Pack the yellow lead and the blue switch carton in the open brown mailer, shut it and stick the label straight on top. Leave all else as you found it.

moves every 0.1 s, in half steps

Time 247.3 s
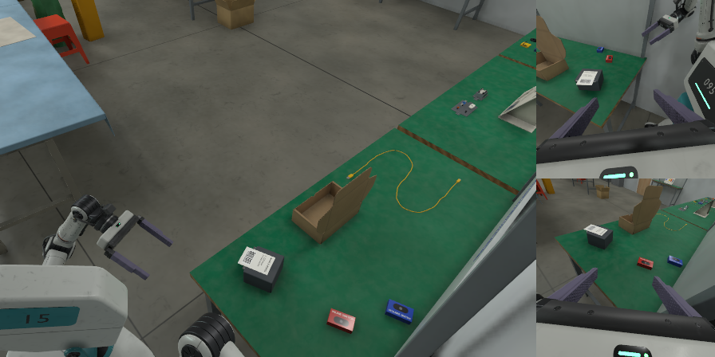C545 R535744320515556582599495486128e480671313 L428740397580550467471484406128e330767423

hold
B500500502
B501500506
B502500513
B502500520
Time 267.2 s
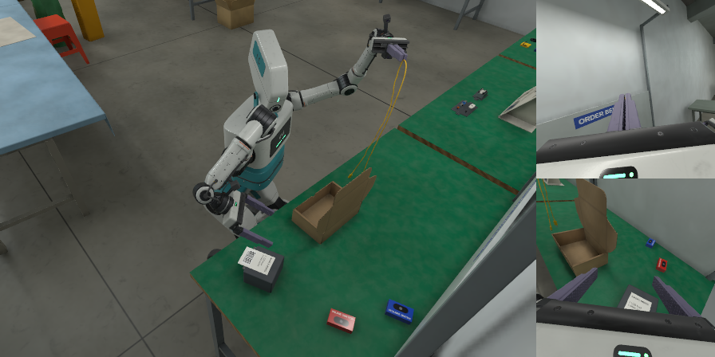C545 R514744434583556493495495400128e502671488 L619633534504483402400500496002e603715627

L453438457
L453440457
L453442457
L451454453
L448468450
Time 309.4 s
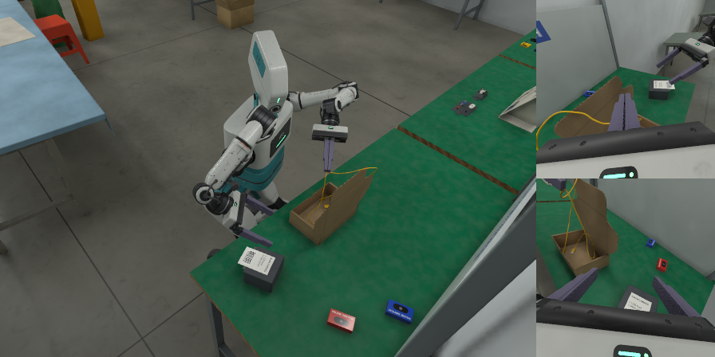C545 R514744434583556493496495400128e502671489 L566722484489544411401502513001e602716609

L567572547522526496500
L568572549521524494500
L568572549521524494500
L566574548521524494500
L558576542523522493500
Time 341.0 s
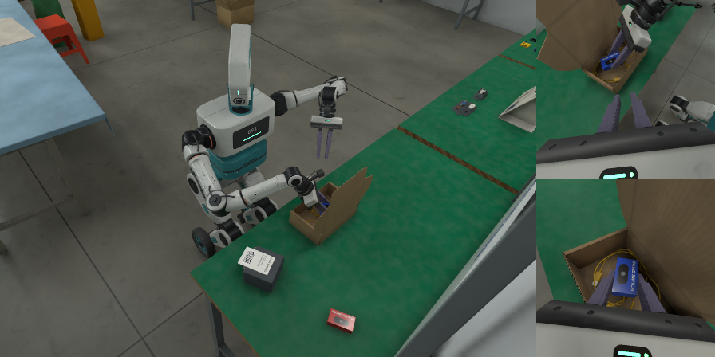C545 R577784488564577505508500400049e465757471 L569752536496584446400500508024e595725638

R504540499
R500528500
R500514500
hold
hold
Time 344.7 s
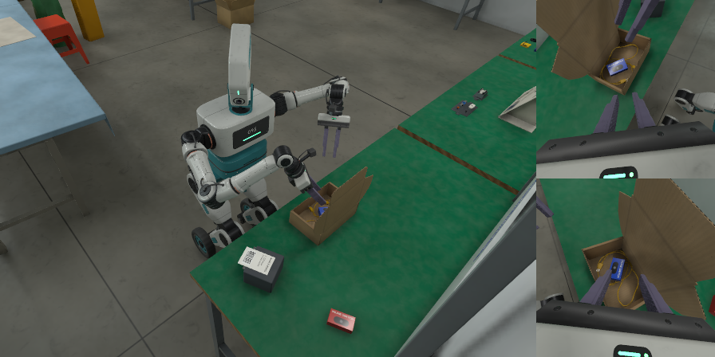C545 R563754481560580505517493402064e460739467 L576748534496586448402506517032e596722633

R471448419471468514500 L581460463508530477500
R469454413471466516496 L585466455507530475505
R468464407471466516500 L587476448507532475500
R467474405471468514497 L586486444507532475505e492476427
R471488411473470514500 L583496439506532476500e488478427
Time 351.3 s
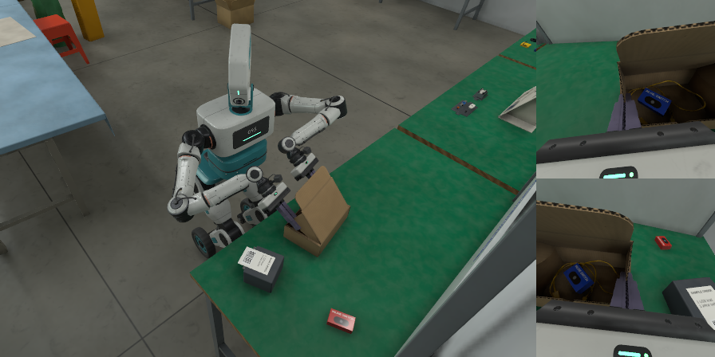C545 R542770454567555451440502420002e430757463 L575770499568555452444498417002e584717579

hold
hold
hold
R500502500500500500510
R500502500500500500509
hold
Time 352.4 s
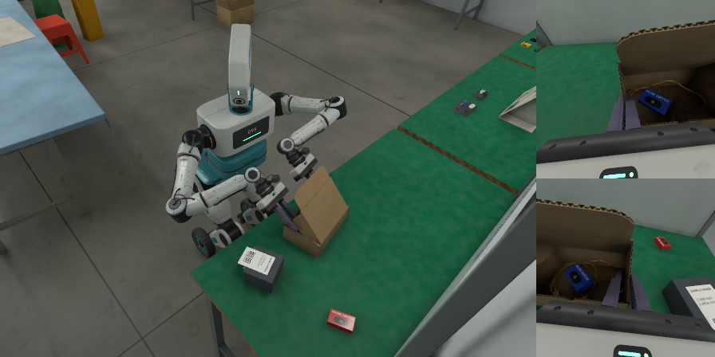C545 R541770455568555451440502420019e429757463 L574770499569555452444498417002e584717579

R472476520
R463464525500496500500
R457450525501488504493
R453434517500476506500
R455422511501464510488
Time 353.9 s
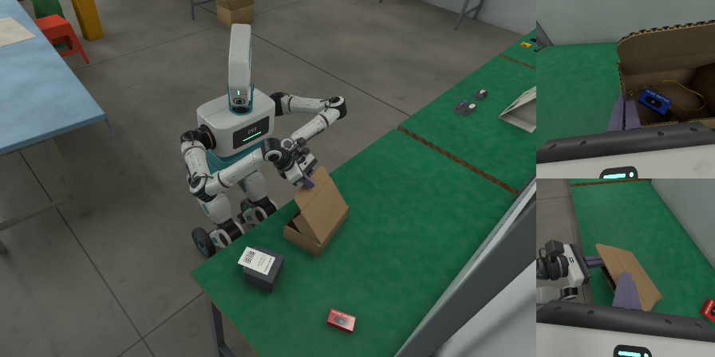C545 R552735478558579520531501405000e454730466 L574770499569555452444498417002e584717579

R506534529498492501500
R488538522
R481544520500500500500
R483552515
R491556507 L499496498
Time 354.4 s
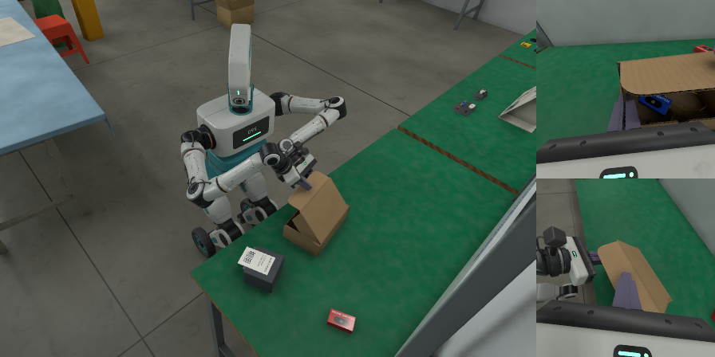C545 R550744483559578520533499406000e451736464 L574771499569553451444498417002e584717579

R498556499
R501550498
R501542498
hold
hold
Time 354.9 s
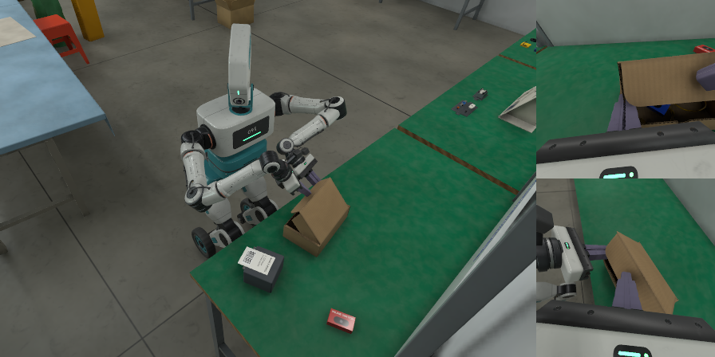C545 R551752483559578520534499406000e449741463 L574770499569554452444498417002e584717579

hold
hold
R496498501
R491486505501502502500 L498500501501500502510
R491478505 L500500500500500500507
R494480502500504500500 L500500500500500500516
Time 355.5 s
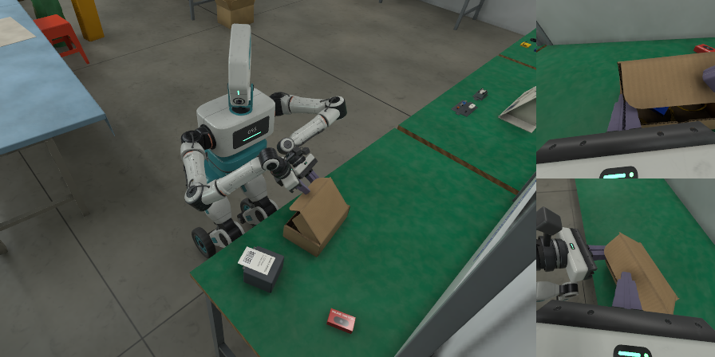C545 R549749484558579520533500406000e449739463 L574770499569555452444498417002e584717579

R498486499 L498500501
L498500501499500498508
L491494507
L483486513500500500500
L474476524501502502500
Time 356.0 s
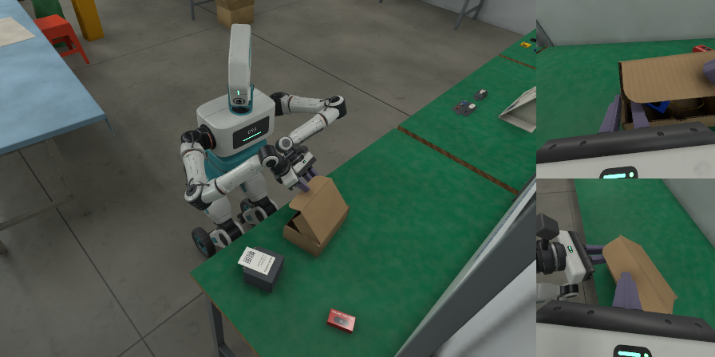C545 R549747484558579520532500405000e449738464 L572769500569554452444498417020e583716579

L472466535501506502500
L486454547502514501500
R498504501 L509448554507518502504e531472587
R497508503 L533448543508520508500e538484612
R495512505 L547452520508520514516e538504614
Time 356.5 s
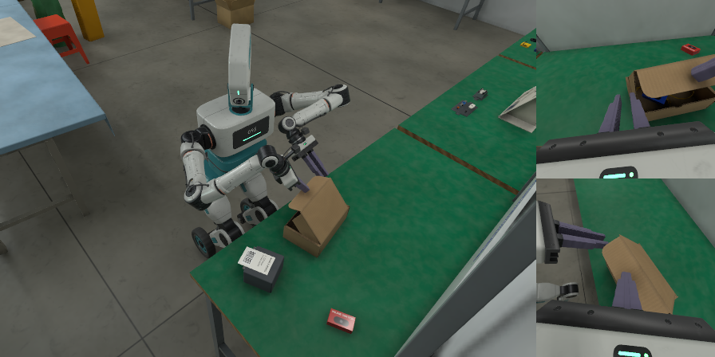C545 R548747484559579519532500405000e448739463 L571758511562557446435499424020e589710597

R493516506 L559462481507514523500e525516574
R491520507 L563472443506506527511e513516523
R491520507 L558484419507502531500e500512477
R493516506 L549496409507500531503e492510448
R497508503 L530514402507500525500
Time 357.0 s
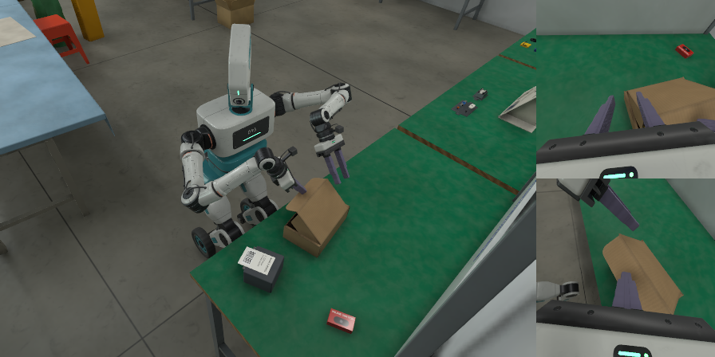C545 R546752486559579519532499405000e446742463 L587750497538575446431485430050e592714600

R498504501 L509532398508500521500
L489548395507500519500
L479556396507500517500
L479560402506502515500
L481562410506502513500
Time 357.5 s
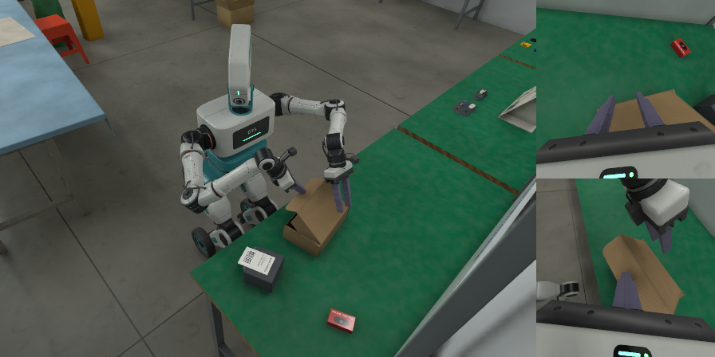C545 R546752486559579519532500405000e445742463 L586760472524585452433479429050e581720574

L484562430505500509500
L488562451503500503500
L492554471500500500500
L492544486
L493528498
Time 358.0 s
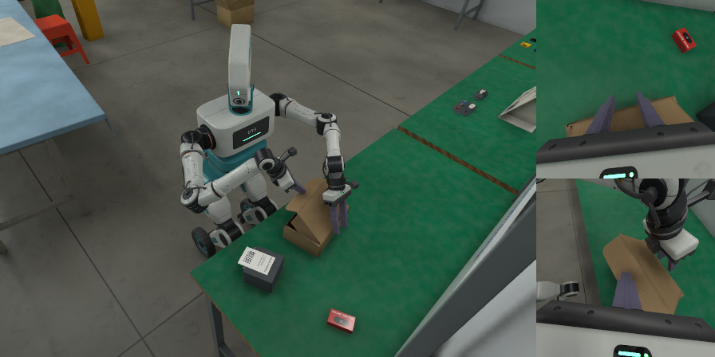C545 R546752486559579519532500405000e445742463 L583776458518588455434477428050e573728562

L493516504
L495506504
hold
hold
R502510499
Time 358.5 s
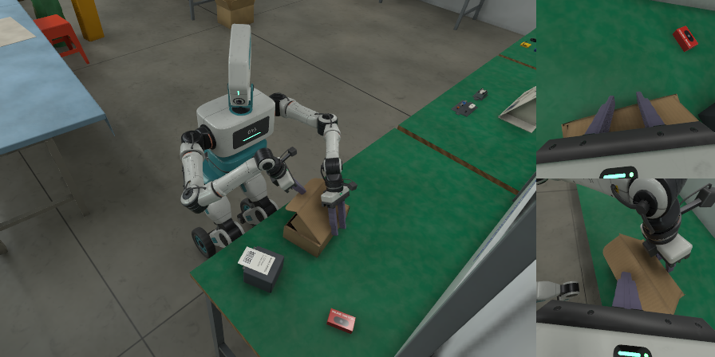C545 R546752486559579519532500405000e445742463 L582778458519587455435477428050e574728563

R503518497
R505526496
R507532496
R510532493
R512530490
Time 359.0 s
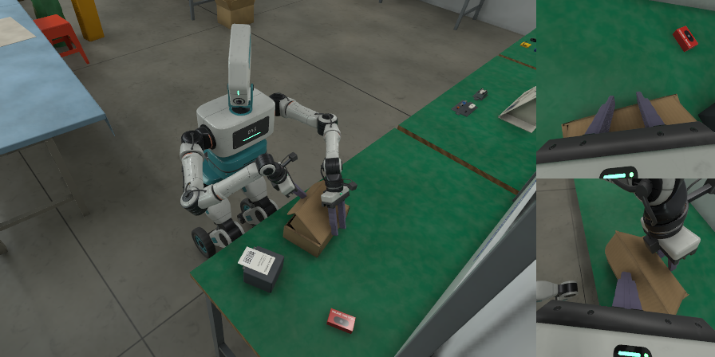C545 R547758485559579520532500405000e445745463 L582778458519587455435477428050e574728563

R512528490
R510528493
R507528494
R503528497
R500530500
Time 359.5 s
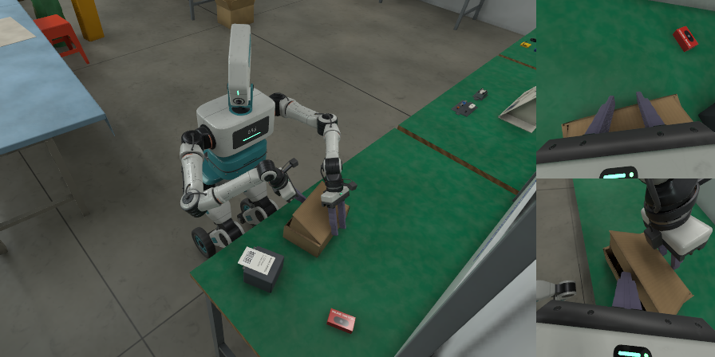C545 R548764484559579520532500405000e444749463 L582778458519587455435477428050e574728563

R498530501
R498528501
R497526503
R497522503
R498518501
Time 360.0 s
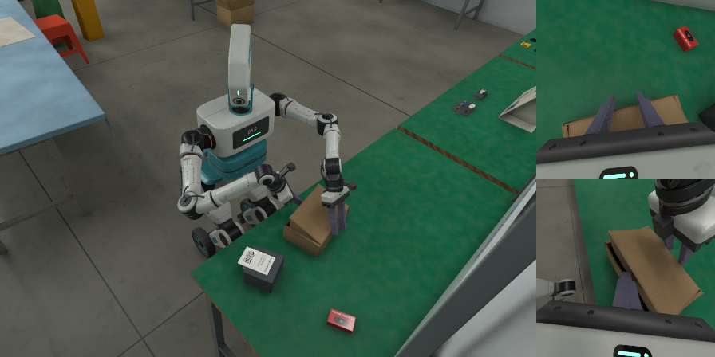C545 R546770486558579520532500405000e441752463 L582778458519587455435477428050e574728563

hold
R503506497
hold
hold
R492500502500500500500
R476496505500498500500 L496502501502502501495
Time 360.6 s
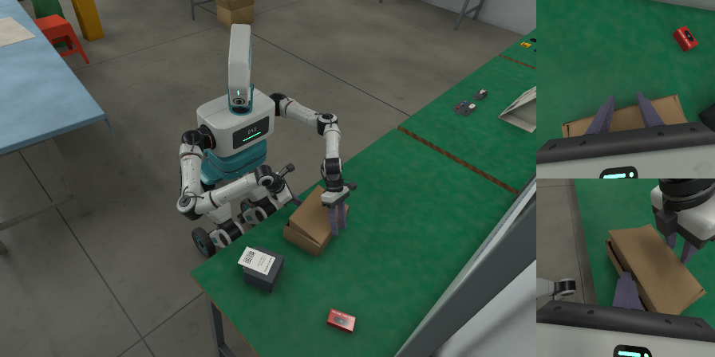C545 R545772486558579520533500405000e440752463 L582778458519587455435477428050e574728563

R460488492495498497500 L495496504
R448478479492496494500 L494486508500500500478
R439468455487496491500 L494464516
R433462434485496490500 L490446524499502498478
R429458425482498488500 L473434530501510498500
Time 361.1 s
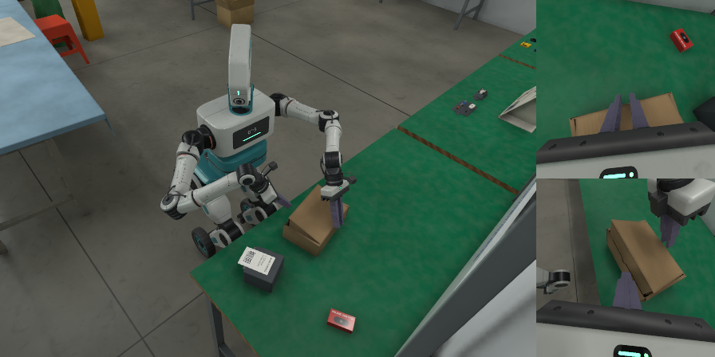C545 R531765477563576514535489407000e423751462 L580771461519587455434477429011e576724566

R430458422482498488500 L453432538501518496489
R433462425482498488500 L434442546500524494500
R442466433485498490500 L420458548500526494500
R457474452490498493500 L417482551503520495500
R475484470493498498500 L422504549502510499500
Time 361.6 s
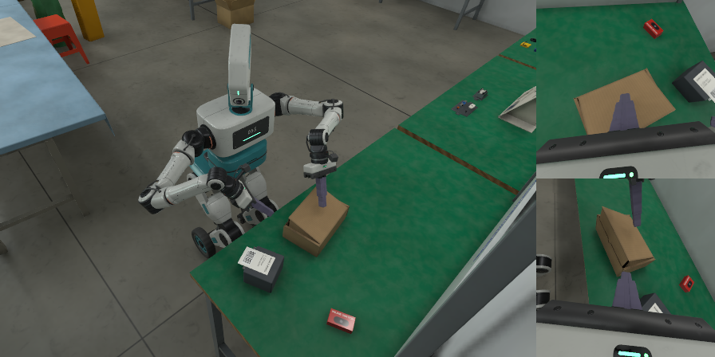C545 R514755459570571505535472411000e405749466 L562758474514586451420481443000e580717574

R489494484496500499500 L441524540502504501500
L462536527
L479546514
L489550505e507514502
L494548502
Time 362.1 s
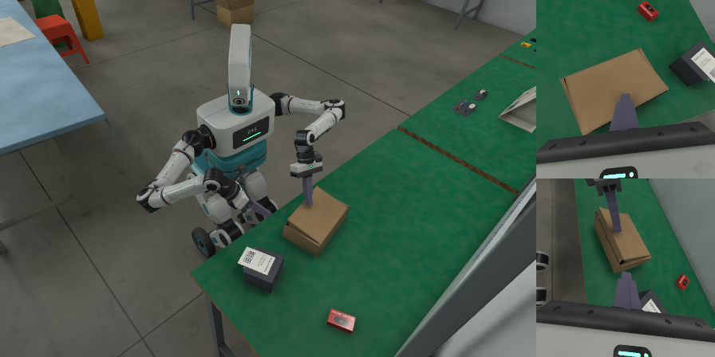C545 R512754457571571503535470411000e404748467 L552767481513586452419481444000e583719576

R500500500 L498540501
L500532500
L500524500
L500518500
hold
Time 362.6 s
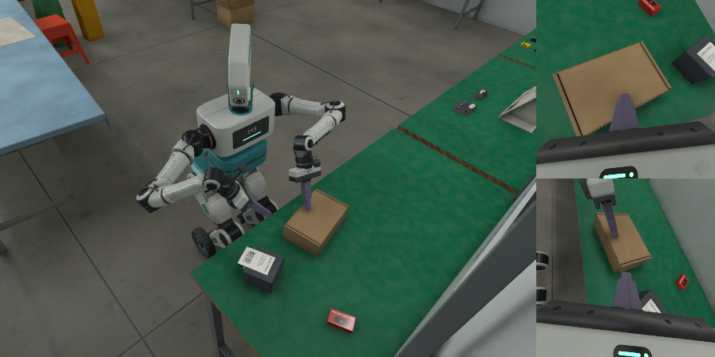C545 R512754457571571503535470411000e404748467 L552772481514586451419481444000e584721577

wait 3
R501502498
hold
R501502498
hold
hold
R479492483491490496510e474492510 L502500499
R451482468478482490513 L507482502
R431480453469476486500 L522460512
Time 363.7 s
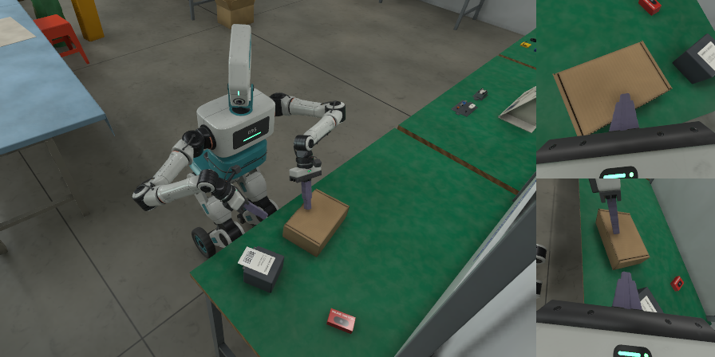C545 R509753454572569503538464415000e397747469 L552772481513587452419481444000e583720577

R422486445462470484516 L538444523499498502500
R423502434460468482500 L559444533499498504500
R430522428458466483508 L576448541502498506500
R439540426458466483500 L588458548502496506500
R450552427460468482505 L591468551502496506500
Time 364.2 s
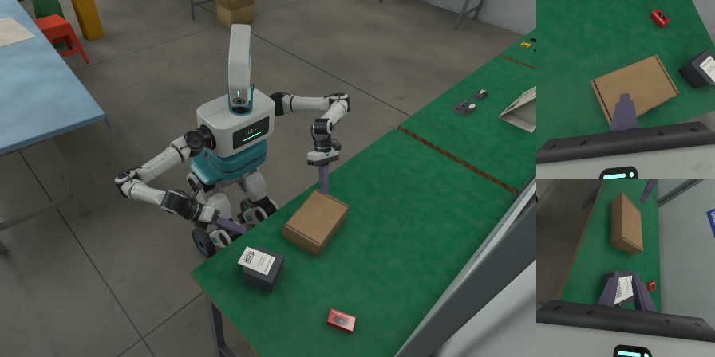C545 R487755435583556503550428451030e380743481 L570757491511587452421478442000e590718590

R462554438463472486500 L591478551502496506500
R474548451470476488500 L591488549502496506500
R485534469479484493500 L581496544501496504500
R493520483489492497500 L564500534e510504537
L533502520502498501500
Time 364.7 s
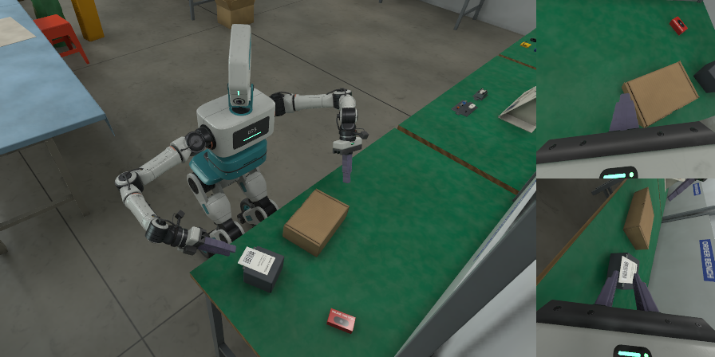C545 R481766424587548507549415479035e380745481 L593754503508588453424475440000e595721604

L510500507
R500502500
hold
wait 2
R501500502
R499498502
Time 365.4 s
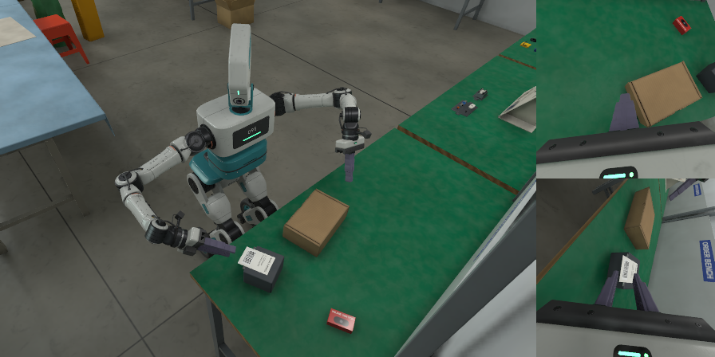C545 R481766424587549506549415480035e380745481 L594754504508588454424475439000e595721605

hold
R500500500
hold
hold
R519510501
R536518502
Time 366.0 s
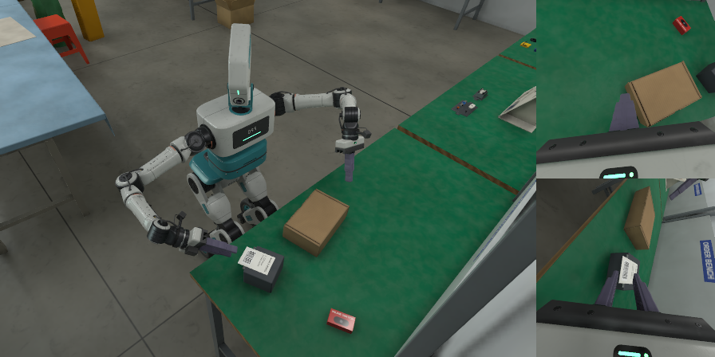C545 R483767424587549507549415480035e381746480 L594754504508588454424475439000e595721605

R544524502
R544522502
R536518502
R525510501500502500492
R515500502
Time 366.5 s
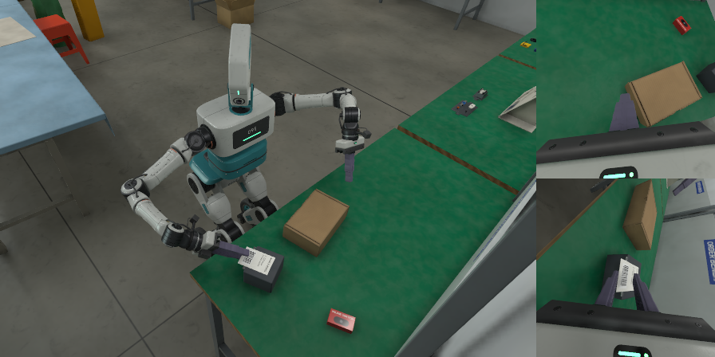C545 R493772425587549506549415479035e386751477 L594754504508588454424476439000e595721605

R504494501
hold
hold
hold
hold
hold
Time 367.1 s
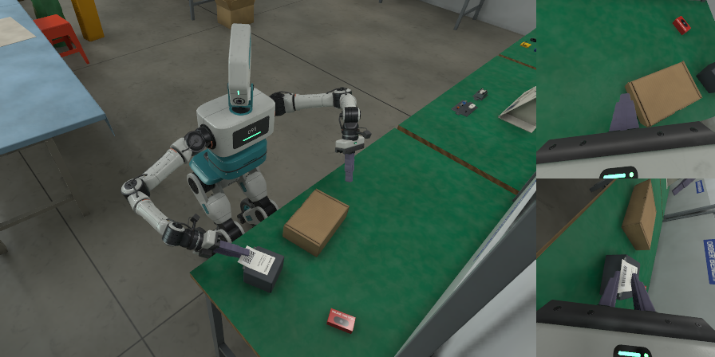C545 R493771425587549506549415479027e386751477 L594754504508588454424475439000e595721605

R500500500500500500474
hold
hold
hold
hold
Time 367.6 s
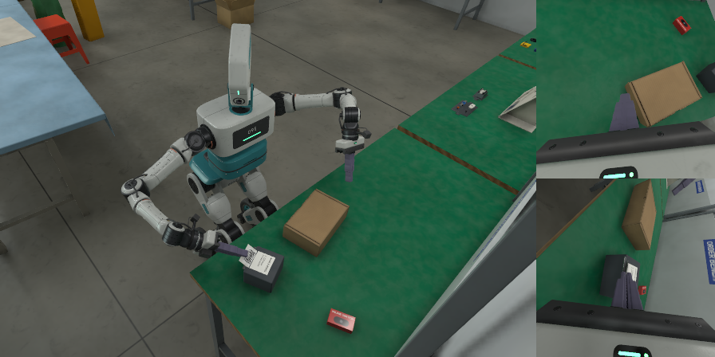C545 R493771425587549506549415479000e386751477 L594754504508588454424475439000e595721605

hold
R502488499
R504476499
R505466496
R505462496
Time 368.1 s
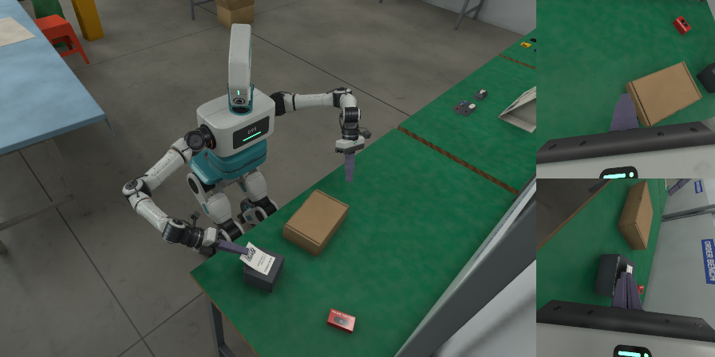C545 R494765424587549506549415479000e387751476 L594754504508588454424475439000e595721605

R504454499
R504450501
R506448507
R511450516
R528460534499504498500
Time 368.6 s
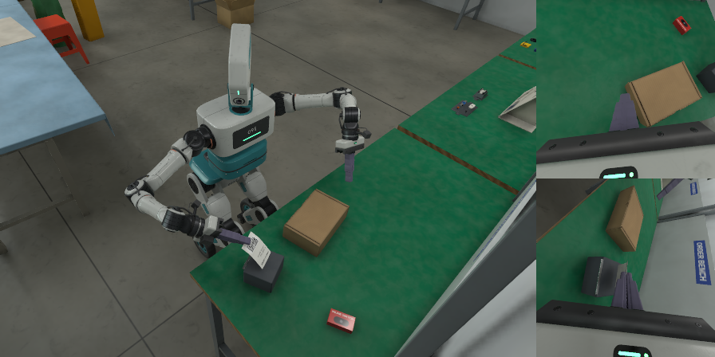C545 R496752426587549505549415479000e391749473 L594754504508588454424476439000e595721605

R552476552499506496500
R570490565497508497500
R581498573499508496500e507498496
R586500575499508496500e520500488
R586502575499508496500
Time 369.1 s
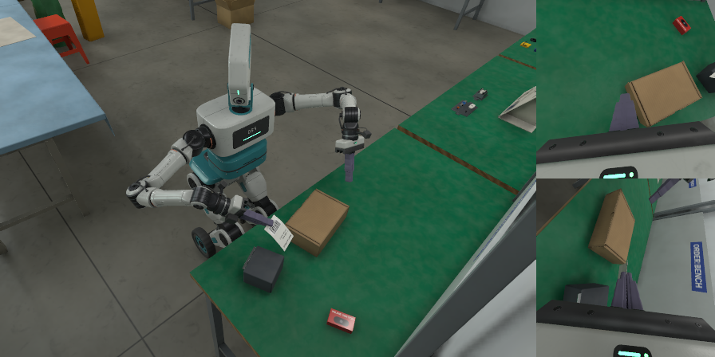C545 R517750445589546498545414477000e392749472 L594754504508588454424476439000e595721605

R586502575499508496500
R586500575499508496500
R586500577499508496500
R586500575499508496500
R583502574499508496500
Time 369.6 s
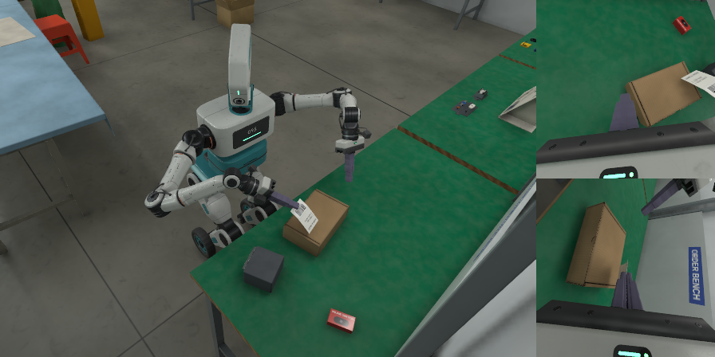C545 R541750466589544490540412475000e411752465 L594754504508588454424476439000e595721605

R580502571499508496500
R571500561499508496500
R555498549499506496500
R530500527499504498500
R508500508
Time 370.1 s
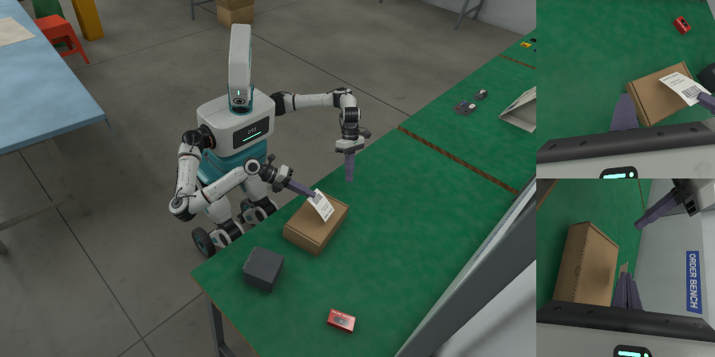C545 R556750479590541485537411474000e433755463 L594754504508588454424476439000e595721605

hold
hold
hold
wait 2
R500502500
hold
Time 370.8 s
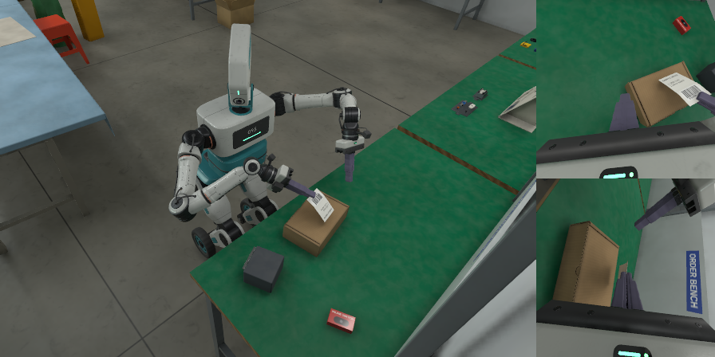C545 R556750479590541485537411474000e433755463 L594754504508588454424475439000e595721605

hold
hold
R505514495 L491504482
R508526492 L479510464
R508536492 L469514450
R505538496 L465516443
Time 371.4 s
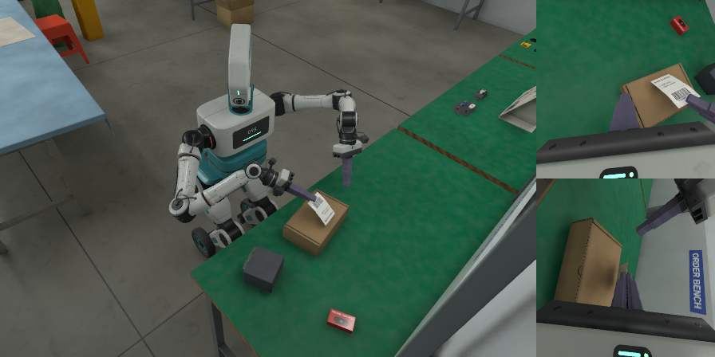C545 R557755478590542485537411474000e432758463 L590756497508588454424476439000e594720598

R498538501 L462516440
R493536506 L462516438
R490534509 L462514438
R488534508 L462516440
R490532507 L465522443
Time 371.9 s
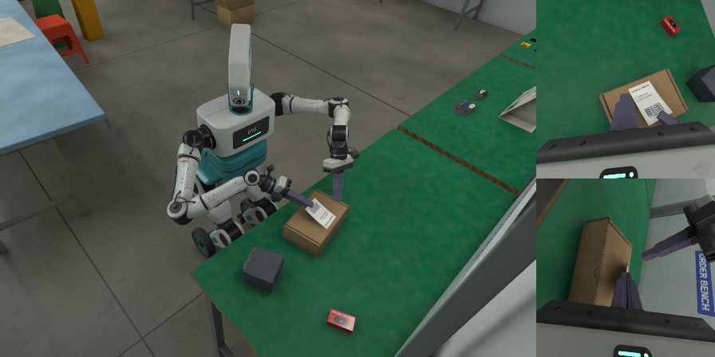C545 R555766479590541485537411474000e428763465 L579760480508589454424476439000e587720582

R493526504 L469526449
R495520504 L473532456
R497514503e496498501 L475536463
R499508502 L482538474
L487534483498502501500
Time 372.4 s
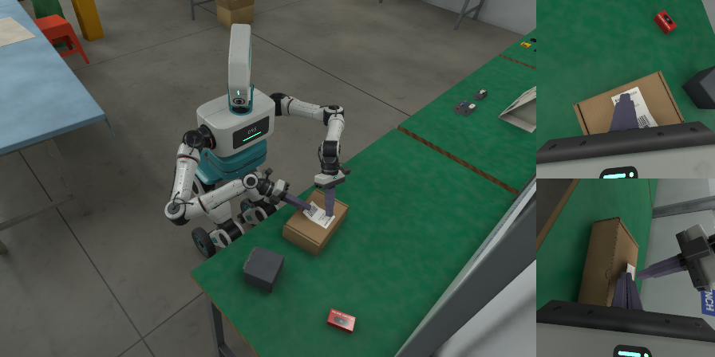C545 R554770480590541485537411474000e426765465 L572769469508589454424476439000e581724572

L494528493
L498520499
R500498500500500500500 L500514500
hold
R500502500
